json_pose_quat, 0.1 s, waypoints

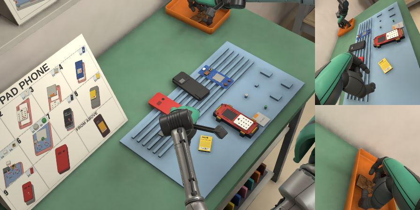R 728 -285 18, 24 -2 -97, 96 -12 24, 24, tips 17 19 107, 16 74 108, 6 43 74, -10 41 65, -21 38 59. L 407 192 90, 0 0 -100, -42 91 0, 15, tips 16 -25 124, 15 -68 126, 6 -43 74, -10 -40 66, -21 -39 60. Base. Camera -29 835 1180, 41 -48 -78, -77 -64 -1
{"right": {"position": [0.728, -0.285, 0.018], "rotation": [0.088, 0.743, 0.658, 0.081], "gripper": 0.024, "thumb": [0.017, 0.019, 0.107], "index": [0.016, 0.074, 0.108], "middle": [0.006, 0.043, 0.074], "ring": [-0.010, 0.041, 0.065], "little": [-0.021, 0.038, 0.059]}, "left": {"position": [0.407, 0.192, 0.090], "rotation": [0.002, -0.216, 0.976, -0.002], "gripper": 0.015, "thumb": [0.016, -0.025, 0.124], "index": [0.015, -0.068, 0.126], "middle": [0.006, -0.043, 0.074], "ring": [-0.010, -0.040, 0.066], "little": [-0.021, -0.039, 0.060]}, "base": [0.000, 0.000, 0.000]}

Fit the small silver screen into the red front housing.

{"right": {"position": [0.728, -0.285, 0.042], "rotation": [0.087, 0.738, 0.664, 0.081], "thumb": [0.016, 0.019, 0.107], "middle": [0.006, 0.043, 0.073], "ring": [-0.010, 0.041, 0.066]}, "left": {"position": [0.406, 0.192, 0.090], "thumb": [0.017, -0.026, 0.124], "index": [0.016, -0.068, 0.125], "middle": [0.006, -0.043, 0.075]}}
